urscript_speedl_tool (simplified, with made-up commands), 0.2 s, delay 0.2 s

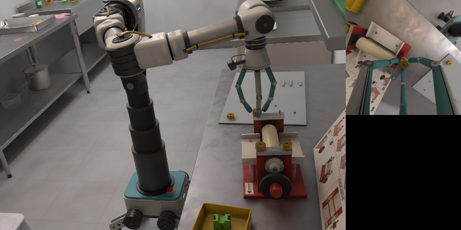R 185 554 1029, 0 100 0, 10 0 100, 34, tips 0 -23 200, 20 12 200, -20 12 200. Base. Camera 727, -6 46 89, 99 13 0

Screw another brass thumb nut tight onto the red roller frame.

speedl(in_tool([-0.006, 0.002, 0.003, 0.00, 0.00, -2.08]), a=5)
rq_move(205)
set_thumb([0.000, 0.000, 0.000])
set_index([0.000, 0.000, 0.000])
set_middle([0.000, 0.000, 0.000])
set_base([0.000, 0.000, 0.00])
